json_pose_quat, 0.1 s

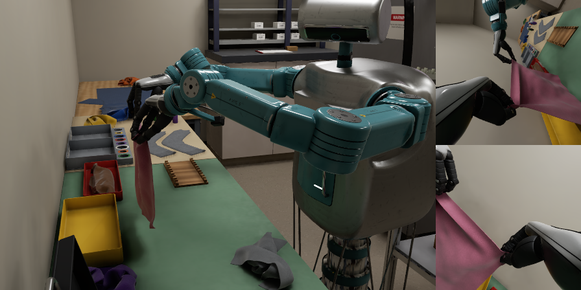R 591 -177 305, 41 9 -91, 91 5 42, 0, tips 14 41 125, 24 50 125, 4 51 126. L 611 52 308, 55 -17 -82, -18 93 -31, 0, tips 16 -44 122, 21 -53 125, 4 -53 125. Base. Camera 703 993 589, -27 -91 -31, -96 28 0
{"right": {"position": [0.591, -0.177, 0.305], "rotation": [0.121, 0.667, 0.713, 0.180], "gripper": 0.000, "thumb": [0.014, 0.041, 0.125], "index": [0.024, 0.050, 0.125], "middle": [0.004, 0.051, 0.126]}, "left": {"position": [0.611, 0.052, 0.308], "rotation": [0.271, -0.133, 0.945, -0.127], "gripper": 0.000, "thumb": [0.016, -0.044, 0.122], "index": [0.021, -0.053, 0.125], "middle": [0.004, -0.053, 0.125]}, "base": [0.000, 0.000, 0.000]}

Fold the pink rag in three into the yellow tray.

{"right": {"position": [0.592, -0.180, 0.305], "rotation": [0.120, 0.667, 0.712, 0.184], "gripper": 0.001, "thumb": [0.017, 0.063, 0.115], "index": [0.019, 0.036, 0.119], "middle": [0.005, 0.043, 0.122]}, "left": {"position": [0.612, 0.049, 0.308], "rotation": [0.271, -0.133, 0.945, -0.124], "thumb": [0.018, -0.057, 0.117], "index": [0.020, -0.043, 0.121], "middle": [0.005, -0.049, 0.122]}, "base": [0.002, -0.024, 0.000]}
